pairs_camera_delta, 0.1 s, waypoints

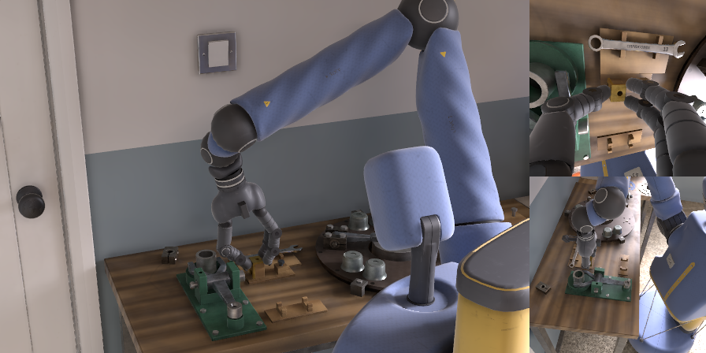R -21 169 1750, 25 85 45, 90 -37 21, 21, tips 0 -22 177, 15 22 178, -15 21 179. Camera 877, -1 -92 -38

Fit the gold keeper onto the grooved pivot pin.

position x=+0 y=-1 z=+0 rotation rx=+0.0 ry=+0.3 rz=-0.2 grip=-17 thumb thumb_x=+0 thumb_y=+11 thumb_z=-4 index index_x=+0 index_y=-7 index_z=-3 middle middle_x=+0 middle_y=-9 middle_z=-3
